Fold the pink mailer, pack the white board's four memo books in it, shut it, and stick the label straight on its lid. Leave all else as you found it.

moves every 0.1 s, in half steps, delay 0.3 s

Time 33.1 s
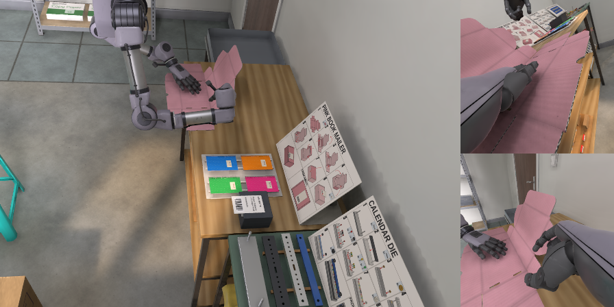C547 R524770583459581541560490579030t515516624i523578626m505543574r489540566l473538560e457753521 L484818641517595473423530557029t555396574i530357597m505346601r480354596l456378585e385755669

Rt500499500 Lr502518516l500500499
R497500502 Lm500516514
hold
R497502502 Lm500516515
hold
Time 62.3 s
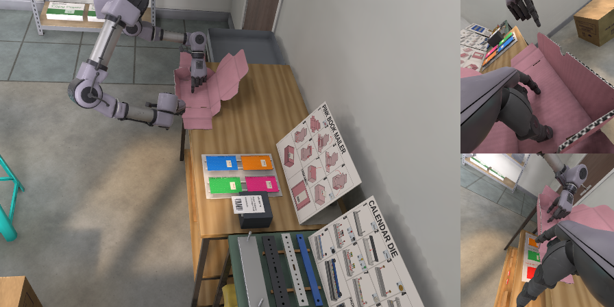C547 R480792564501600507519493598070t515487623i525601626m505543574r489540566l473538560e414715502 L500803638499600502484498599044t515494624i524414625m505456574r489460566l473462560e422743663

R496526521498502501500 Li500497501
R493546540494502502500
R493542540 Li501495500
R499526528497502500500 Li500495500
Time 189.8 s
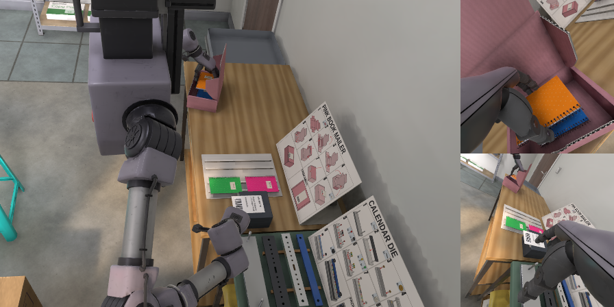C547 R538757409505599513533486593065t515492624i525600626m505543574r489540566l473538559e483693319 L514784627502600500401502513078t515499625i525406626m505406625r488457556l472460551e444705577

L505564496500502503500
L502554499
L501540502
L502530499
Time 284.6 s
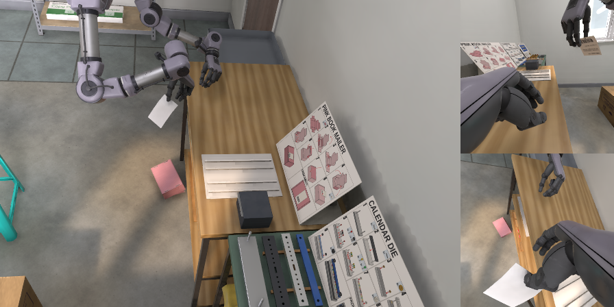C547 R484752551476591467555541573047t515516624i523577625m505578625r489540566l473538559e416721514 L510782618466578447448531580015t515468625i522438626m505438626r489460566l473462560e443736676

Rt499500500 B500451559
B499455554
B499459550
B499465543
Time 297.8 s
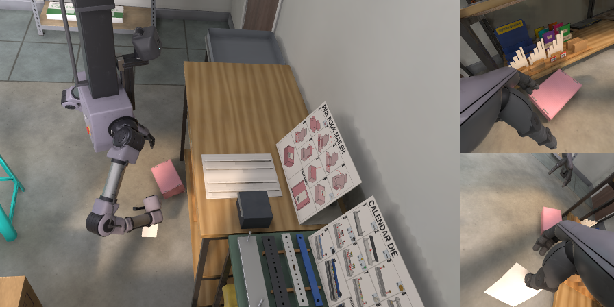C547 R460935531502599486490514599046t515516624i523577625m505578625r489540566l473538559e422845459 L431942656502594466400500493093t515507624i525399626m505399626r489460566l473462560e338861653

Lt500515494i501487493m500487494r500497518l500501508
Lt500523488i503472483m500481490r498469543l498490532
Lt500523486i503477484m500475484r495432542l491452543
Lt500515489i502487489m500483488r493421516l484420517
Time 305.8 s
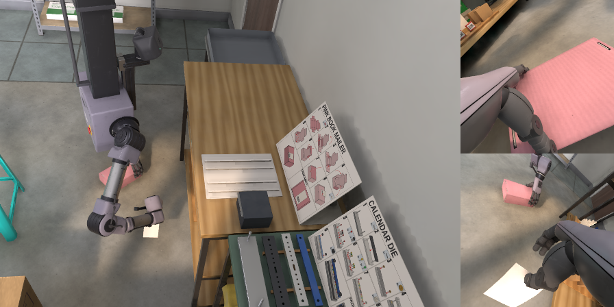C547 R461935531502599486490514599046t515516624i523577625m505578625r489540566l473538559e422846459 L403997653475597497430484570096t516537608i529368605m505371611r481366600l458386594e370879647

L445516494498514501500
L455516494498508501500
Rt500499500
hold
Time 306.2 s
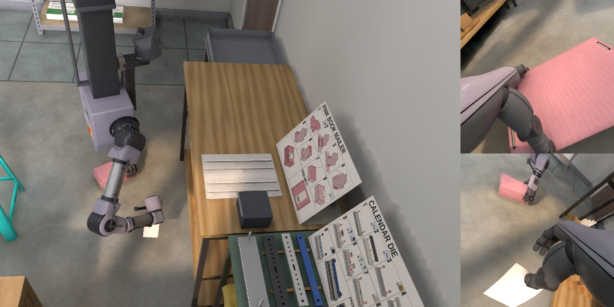C547 R461935531502599486490514599046t515516624i523577625m505578625r489540566l473538559e422846459 L396997653474597500440484578096t515537608i529368605m505371611r481366600l458386594e368878648

hold
hold
Rt500500501
hold
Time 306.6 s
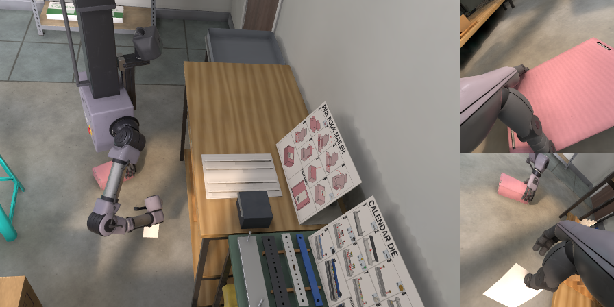C547 R461935531502599486490514599047t515516624i523577625m505578625r489540566l473538559e422846459 L396997653474597501440483578096t515537608i529368605m505371611r481366600l458386594e368878648

hold
hold
hold
hold
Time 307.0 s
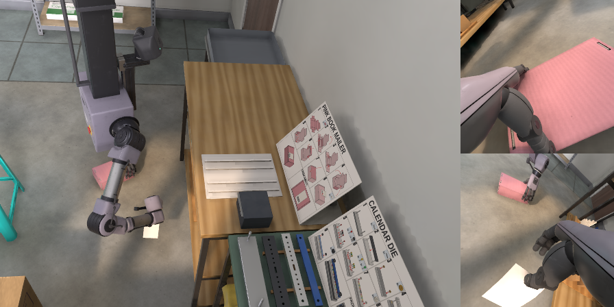C547 R461935531502599486490514599047t515516625i523577625m505578625r489540566l473538559e422846459 L396997653474597501440483578096t515537608i529368605m505371611r481366600l458386594e368878648

Rt501500499
hold
L475512497
L492504499500502500500
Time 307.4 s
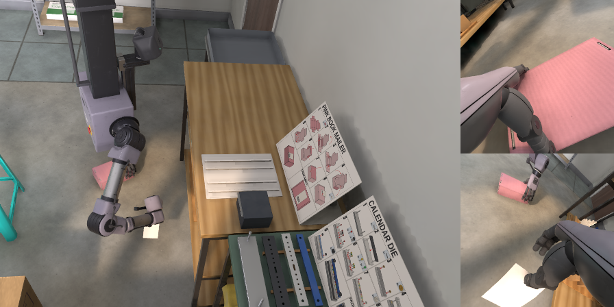C547 R461935531502599486490514599047t515516625i523577625m505578625r489540566l473538559e422846459 L396997653474597501440483578096t515537608i529368605m505371611r481366600l458386594e368878648

L498502501
Rt499500500 L498502501
L500500503500500497500
L500498503502500496500t499489507i500504503r500500501
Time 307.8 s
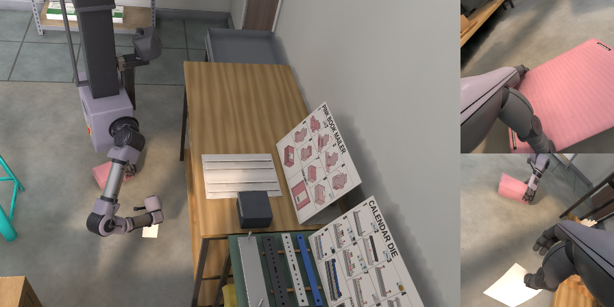C547 R460935531502599486490514599047t516516624i523577625m505578625r489540566l473538559e422846459 L396996653474597501440483578096t515536608i529369606m505372612r481367601l458386594e368879648

L502492506505500494500
L505486506507502490500
L508482507507502487500
L512478509507500487500r500501501
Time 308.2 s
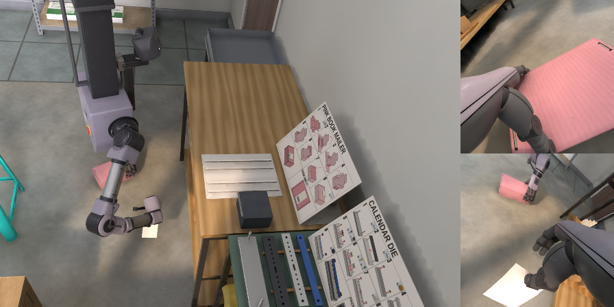C547 R460935531502599486490514599047t515516624i523577625m505578625r489540566l473538559e422846459 L397996653476597502440483578096t515535609i529370607m505373612r481367602l458386594e367878647

L512480509509500488500t500498501m500503501
L509484508507500490500t500497502i500501501r500501501
L505490504504500492500t500497502i500502501r500501501
L501496502t500496503i500502501r500502501
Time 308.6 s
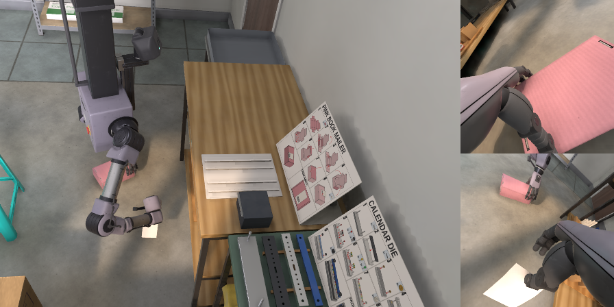C547 R460935531502599486490514599047t515516624i523577625m505578625r489540566l473538559e422846459 L399991655485598509439483577096t515526615i528373609m505376614r481368603l458386594e359876645

Rt501500500 Lt500496503i500502501m500502501
Lt500496502r500501501
Lt500496502i500502501m500502501
Lt500496502i500502501m500502501r500501501
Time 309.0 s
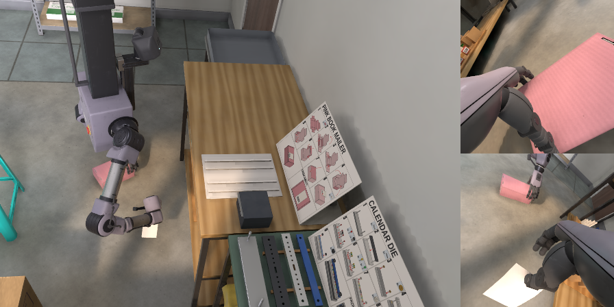C547 R460935531502599486490514599047t515516624i523577625m505578625r489540566l473538559e422846459 L400990656488599511438484577096t515522618i528375610m505377614r481370604l458386594e357875644

Lt500496502i500502501m500502501
Lt500495502i500502501m500503501r500502501
Rt499500500 Lt500495502i500502502m500503501l500500499
Lt500495502i500503502m500503501r500501501
Lt500494502i500503502m500503502
Lt500493502i500503502m500504502r500501501l500499499
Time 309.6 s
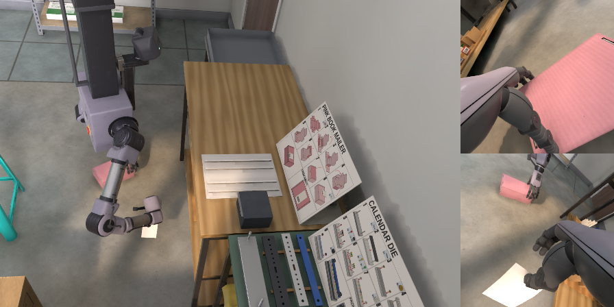C547 R460935531502599486490514599047t516516624i523577625m505578625r489540566l473538559e422846459 L400990656489599511438484577096t515515622i528378612m505379615r482371605l458386594e357875644

Lt500492502i500504502
R498500501498502501500t500498500i500502500m500502500 L498498501t500491502i500505502m500505502r500502501l500499499
R498504501496510508500t500496500i500503500m500503500 L498482501t500489502i500505502m500506502
R497510502492518516500t500497500i500502500m500502500 L498462501i500505502m500505502r500501501l499498498
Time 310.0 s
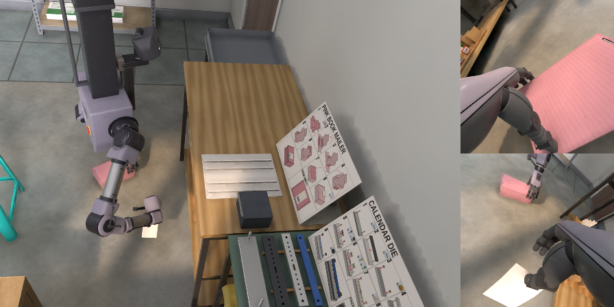C547 R460935531502599486490514599047t515516624i523577625m505578625r489540566l473538559e422846459 L400989656488599511438484577096t515511623i528380614m505380616r482372606l458389596e356875644

R495514504490522520500t500494500i500504500m500504500 L497454502t500503499i500500501m500500501r500501502l499497497
R495514504490524520500t501497500i500502500m500502500 L498454504t500516496i500498501m500497500r500505505l499498498
R497512502490526520500t501494500i500504500m500504500 L501456502t500526491i501493498m500492497r500503503l499495495
R497512500493524520500t500497500i500502500m500502500 L502458499i500498501m500497500r501506505l499498498
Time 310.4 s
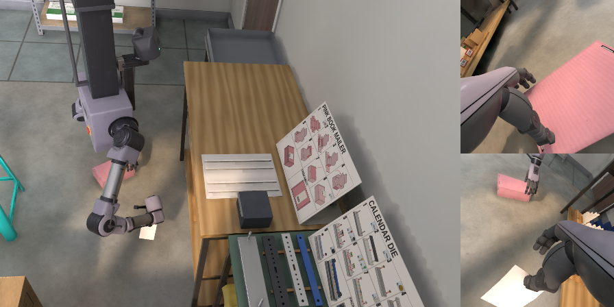C547 R459937531490598481500519598054t515512624i524581625m505581625r489540566l473538559e422849462 L400983656488599511438484577096t515502625i527385616m505385618r482374608l458389597e350872645

R499510498495520516500t500494500i500505500m500505500 L502466496t500512494i500497498m500496498r500501500l499495495
R498508501495516514500t500497500i500502500m500502500 L500474497498498501500l499495495
R498508501496514511500t500495500i500504500m500504500 L500478497498494504500t500505494i501495495m500495495r499495496
R498506501496514511500t500498500i500502500 L500478497499492506500t500505497i500499499m500500499r500499500l499497497
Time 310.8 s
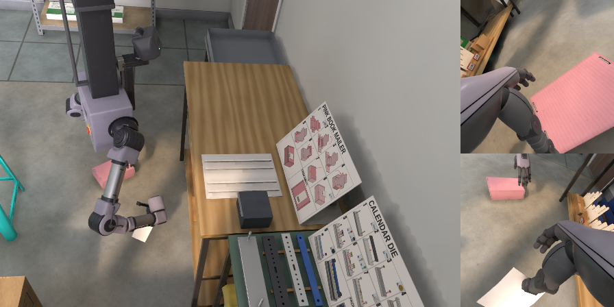C547 R457939531474594479513525596062t515507624i524584625m505584625r489540566l473538559e423852464 L400974656488599511438484577096t515526617i528380616m505379617r482379613l458389597e345868646

R498506501497514512500t500495499i500505500m500505500 L502478496498490507500t500505494i500497498m500497498r500497498l499497497
R498508501499514511500t500498500i500503500m500502500 L502478493497488510500m500499499
R498508501499514511500t500495500i500505500m500505500 L503478490496486511500t500506495i501495496m500495496r499495496l498493493
R498508501499516511500t500499500i500502500m500502500 L503476490496484511500t500501499i500499499m500499499r500499499l499497497
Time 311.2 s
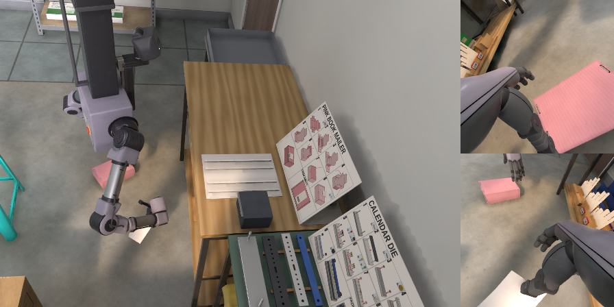C547 R457940531463591480521529593071t515503624i524588625m505589625r489540566l473538559e423855466 L400969655485598510435483574096t515528615i528377613m505376614r482376610l458386595e341865648

R498508501499514511500t500496500i500504500m500505500 L503476490495482514500t500504497i500497497m500496497r500497497l499494494
R496506501499514511500t500498500i500502500m500502500 L501478489494480515500t500500499i500499500m500499500r500500499l499497497
R497506500499514511500t501496500i500504500m500504500 L503480488492476516500t500503498i500496497m500496497r500496497l499495494
R498508501499514511500t501499500i500502500m500502500 L503478485491474517500i500498498m500499498r500498499l499498497
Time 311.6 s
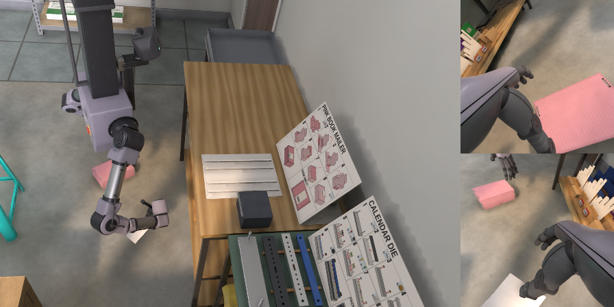C547 R456942532453587484529532590079t515499624i525593625m505593625r489540566l473538559e423856468 L400964653476597505429479567096t515534610i528374610m505373611r482373607l457382590e339863649

R498508501499516511500t501498500i500504500m500504500 L505478484489474516500t500503498i500497497m500497497r500497497l499497496
R498508501499516511500t500500501i500502500m500502500 L503478485488472517500t500501499i500499499m500499499r500499499l500499499
R497508502499514511500t500498500i500503500m500504500 L502478483487470520500t500501499i500498498m500498498r500498498l499498497
R497508502500514510500t500500501i500501500m500501500 L504480482486468518500
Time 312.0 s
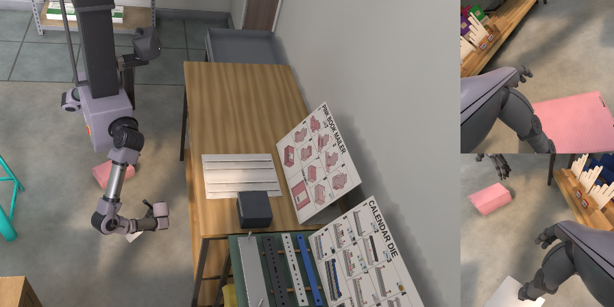C547 R455944532443581489536537586088t516495624i525598625m505597625r489540566l473538559e424858469 L401958649463593492420473553096t515537607i529370607m505369608r481370604l456378586e339862651

R498508501500516510500t500498499i500503500m500504500 L505480481485466517500l500498498
R497506500500516513500t500499500i500501500m500502500 L506480478483464518500r500499499
R497506500501516512500t500497499i500503499m500504500 L506480478482462519500
R498508501500516510500t500501500i500501500m500501500 L506480478481460517500
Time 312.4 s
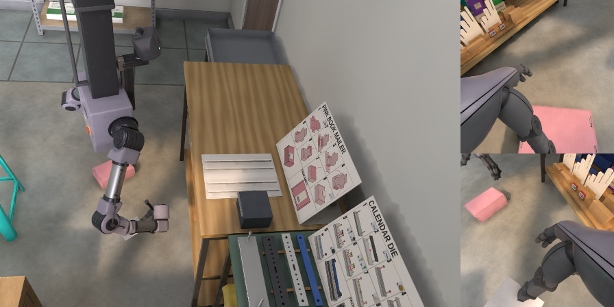C547 R454945533436577495542540582092t516494625i525600625m505600625r489540566l473538559e423859471 L401954645456586475414467538096t515537607i529368605m505368606r481368603l455377584e339862651

R497510502500516510500t500498499i500503499m500503500 L505480476479458516500
R497508502500514510500i500502499m500503500 L505482476481460515500
R497504500500508507500 L502490486487476510500
R500500500t500500499m500501500 L501498494
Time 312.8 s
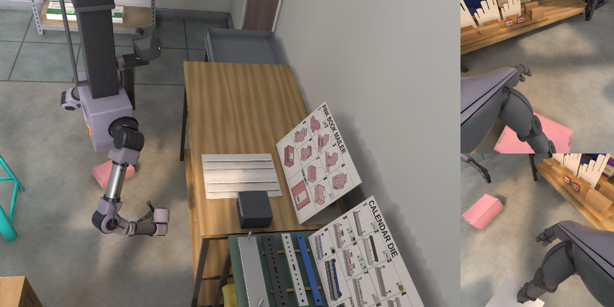C547 R453946533430571503548544576096t516492624i526604625m505604625r489540566l473538559e423860472 L403949639456575450411459517096t515538607i529368605m505367606r481367602l455375582e338862652

Rt500501500
Rt500502501
Rt500503501
Rt500502500 Li500500501
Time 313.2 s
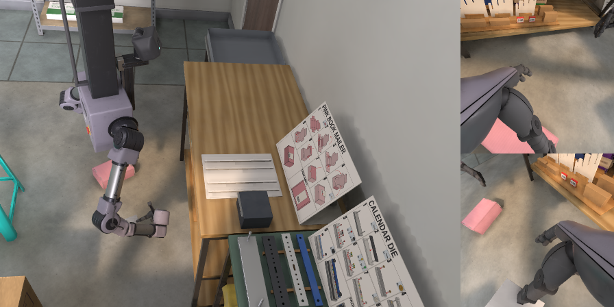C547 R453947534427568507550546574096t516491623i526601626m505606625r489540566l473538559e423861472 L403947636460568438411454507096t515538607i529368605m505367606r481367602l455375582e337861651

Rt500500499 Lt500496504i499505506m500502503r500501501
Lt500489509i499511511m500508508r501506506l501502503
Lt500481513i498521516m500517514r502515513l501506507
Lt500480512i498518512m500519514r502518514l503513514
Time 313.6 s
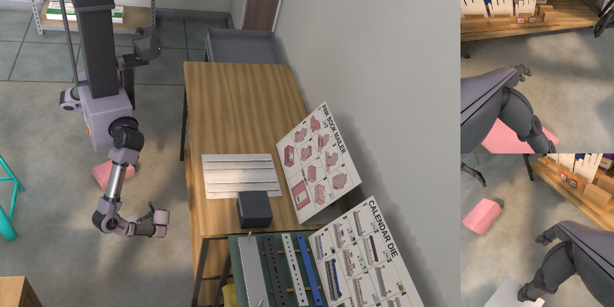C547 R453947534427568507550546574096t516494624i526601626m505606625r489540566l473538559e423861472 L403947636460568439411454507096t515537607i529368605m505367606r481367602l455375582e337861651

Li499511506m500513509r502518512l504520517
Lt500493503i499508503m500511505l504516513
Lr501507504
Ll500502502
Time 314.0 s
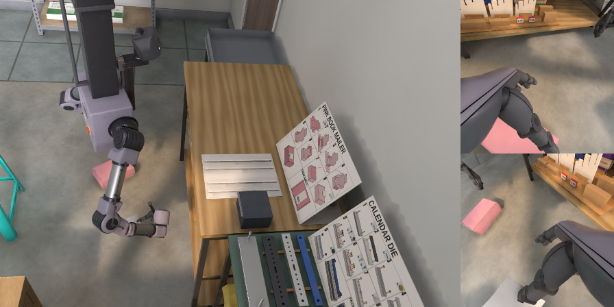C547 R453947534427568507550546574096t516493623i526601626m505606625r489540566l473538559e423861472 L403947636460568439411454507096t515515622i526390622m505387623r483386618l458389597e337861651

Ll500501501
hold
hold
hold
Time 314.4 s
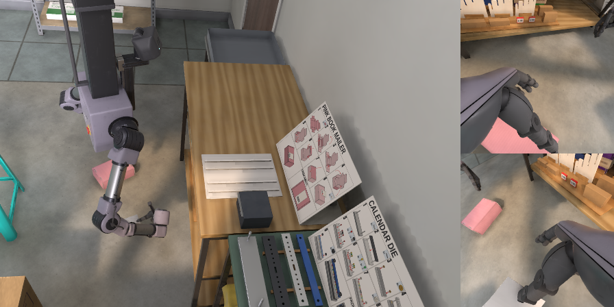C547 R453947534427568507550546574096t516493623i526601626m505606625r489540566l473538559e423861472 L403947636460568439411454507096t515512623i526394624m505394625r484393622l460398603e337861651

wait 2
B499501498
B498502496
B498503494
L498500501500498500500 B497504493
B496505491
B495506489
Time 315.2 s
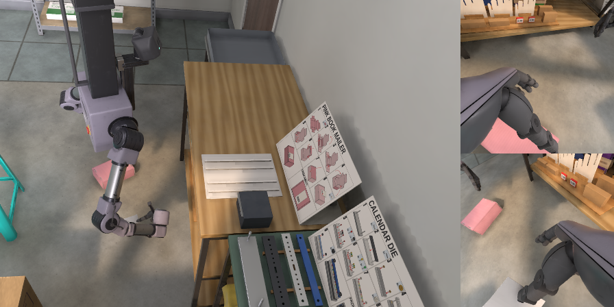C547 R452947533427568508550545573096t516493623i526601626m505606625r489540566l473538559e421861473 L403947636460568439411454508096t515512623i526394624m505394625r484393622l460398603e337861652

B494507487
B494507486
B494507486
B494508486
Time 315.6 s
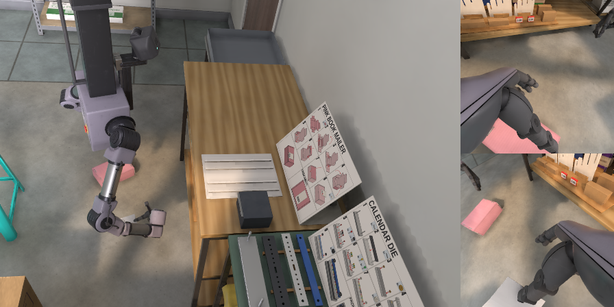C547 R448947533428568510553545572096t516493623i526601626m505606625r489540566l473538559e415861474 L402947638458568440411454509096t515512623i526394624m505394625r484393622l460398603e336861655

B493508486
B493508485
B494507485
B495507487
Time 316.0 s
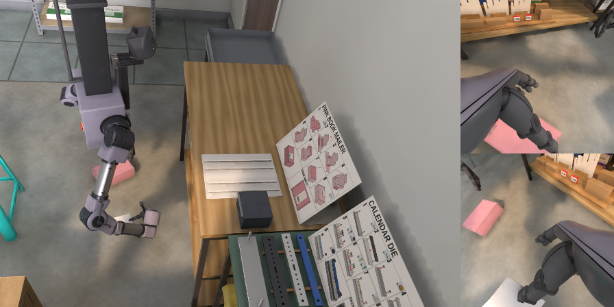C547 R442947533428568513556545569096t516493623i526601626m505606625r489540566l473538559e406861475 L401947640456568442412454513096t515512623i526394624m505394625r484393622l460398603e336861660

B495507488
R503500500 B495506489
Rt501499500 B496505491
B496504493
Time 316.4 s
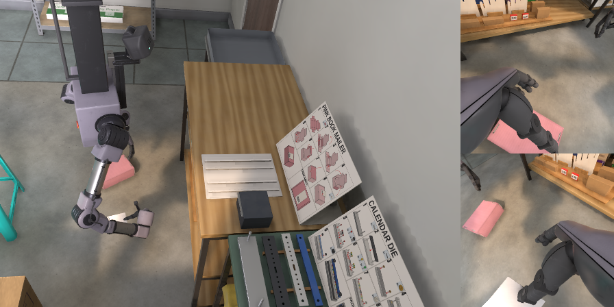C547 R437947534429568516558546567096t516493623i526602626m505606625r489540566l473538559e400861477 L400947641454568443413454517096t515512623i526394624m505394625r484393622l460398603e336861664

B497503494
B499501496
hold
Rt499500500 B499501499
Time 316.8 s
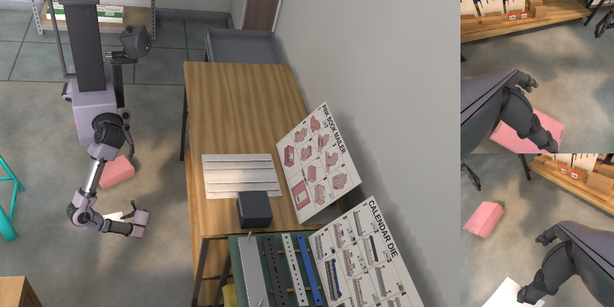C547 R433947534429568518560545566096t516492623i526602626m505606625r489540566l473538559e395861478 L399947643452568445413454519096t515512623i526394624m505394625r484393622l460398603e336861667

B498502497
B498503495
B497504493
B496505490
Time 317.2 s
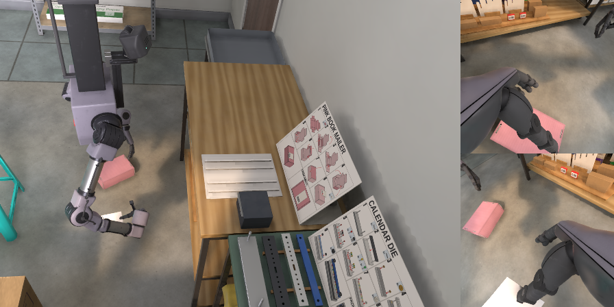C547 R433947534429568518561545565096t516492623i526602626m505606625r489540566l473538559e393861479 L400947643452568445413455520096t515512623i526394624m505394625r484393622l460398603e336861668

B495506489
B494507488
B494507487
B494507485
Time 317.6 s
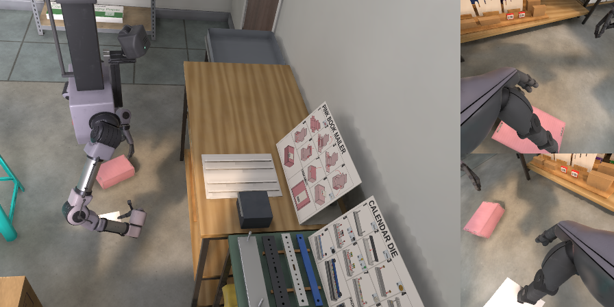C547 R429947535430568520562546564096t516492623i526602626m505606625r489540566l473538559e390861480 L399947644450568446414454522096t515512623i526394624m505394625r484393622l460398603e336861670

B494508485
B493508485
B493508486
B494507486
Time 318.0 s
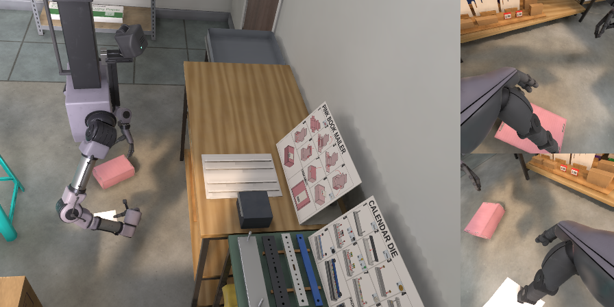C547 R423947535431568523565546561096t516492623i526602626m505606625r489540566l473538559e380861483 L398947646448568449415454526096t515512623i526394624m505394625r484393622l460398603e337861676

B495507487
B495506488
B495506489
B496505491
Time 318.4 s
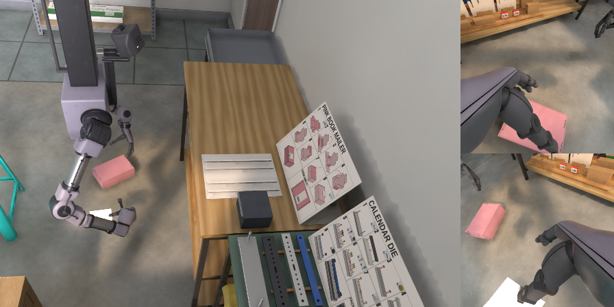C547 R418947537432568526568546558096t516492623i526602626m505606625r489540566l473538559e372861486 L397947649446568451416454529096t515512623i526394624m505394625r484393622l460398603e337861681

B497504493
B498502495
hold
B499501499
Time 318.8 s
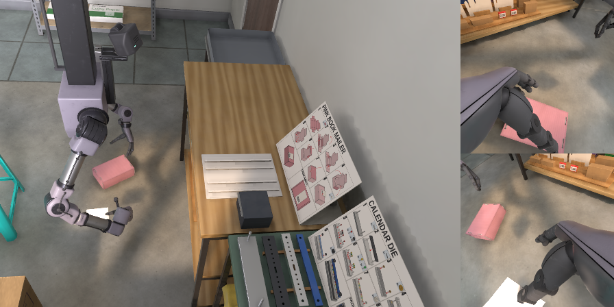C547 R414947538433568528569545556096t516492623i526602626m505606625r489540566l473538559e367861488 L397947650444568453417454532096t515512623i526394624m505394625r484393622l460398603e338861684

B499501498
B498502496
B497503494
B496505492
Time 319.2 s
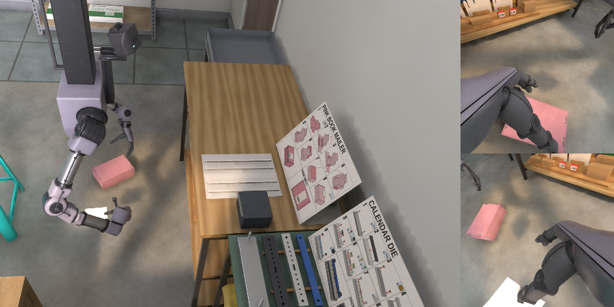C547 R413947538433568529570545555096t516492623i526602626m505606625r489540566l473538559e366861488 L397947650444568453417454532096t515512623i526394624m505394625r484393622l460398603e338861684

B496506490
B495506488
B494507487
B494507486
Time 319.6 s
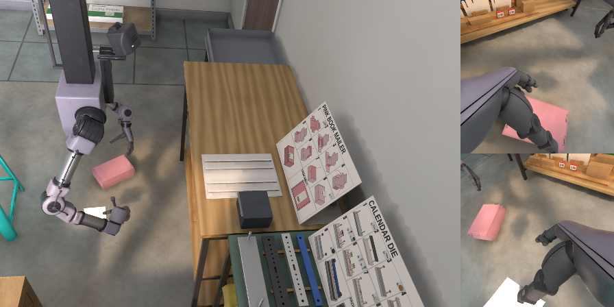C547 R411947538433568530571546554096t516492623i526602625m505606625r489540566l473538559e363861490 L396947651443568454418454534096t515512623i526394624m505394625r484393622l460398603e338861686

B494507486
B494508485
B494508485
B493508486
